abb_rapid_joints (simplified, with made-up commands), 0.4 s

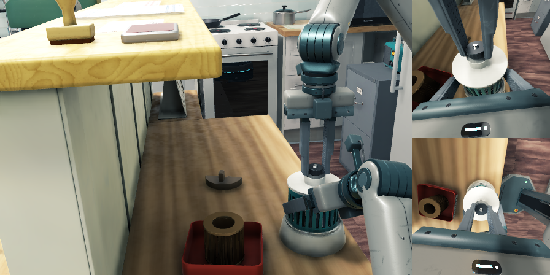R joints 148 14 -134 112 -37 59 148, 488 -73 173, -1 1 -100, -100 0 1, 32. L joints 53 21 -45 134 -118 82 17, 490 -78 86, 25 -77 -58, -95 -31 0, 106. Torso joints 608. Camera 694 722 562, 2 -93 -36, -100 -1 -5
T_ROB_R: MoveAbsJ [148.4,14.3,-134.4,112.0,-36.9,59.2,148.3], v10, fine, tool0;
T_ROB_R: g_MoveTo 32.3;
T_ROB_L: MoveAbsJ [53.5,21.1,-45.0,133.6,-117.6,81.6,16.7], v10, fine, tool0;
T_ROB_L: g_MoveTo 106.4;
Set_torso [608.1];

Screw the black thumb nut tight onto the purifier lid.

T_ROB_R: MoveAbsJ [148.1,14.6,-133.7,112.2,-38.0,59.5,146.4], v10, fine, tool0;
T_ROB_R: g_MoveTo 27.5;
T_ROB_L: MoveAbsJ [53.5,21.2,-44.9,133.6,-117.6,81.7,16.7], v10, fine, tool0;
T_ROB_L: g_MoveTo 101.0;
